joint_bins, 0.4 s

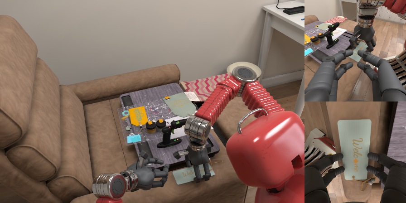R joints 140 45 -96 131 103 -87 131, 482 -152 101, -1 0 -100, 69 -72 0, 54, tips 18 -34 136, 18 36 136, -18 36 137, -18 -35 136. L joints 94 26 -36 106 108 -84 57, 559 -15 228, -23 -84 -50, -96 26 0, 9, tips 18 13 146, 18 -13 147, -18 -13 147, -18 13 147. Torso joints 6. Camera 237 512 990, 43 -67 -60, -87 -49 -7

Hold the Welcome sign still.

132 127 133 125 135 123 126 130 128 123 133 128 132 133 128 132 133 128 123 133 125 128 127 129 127 129 126 19 128 128 128 128 128 128 128 128 128 128 128 128 128
